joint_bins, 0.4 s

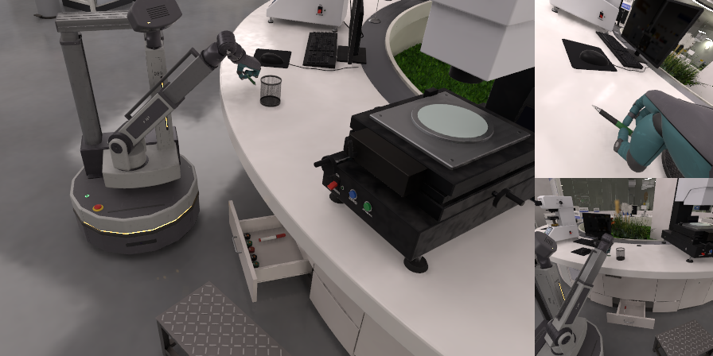R joints -60 136 222 36 -108 -22, 206 528 839, -19 -1 -98, -27 96 5, 0, tips 18 38 103, 19 56 103, 7 33 70, -8 29 64, -17 31 57. Torso joints 23. Camera 1891 138 1632, -77 22 -60, 25 97 4

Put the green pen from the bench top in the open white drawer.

176 120 126 223 125 115 0 128 128 128 128 128 128 128 128 128 128 128 128 128 128 128 128
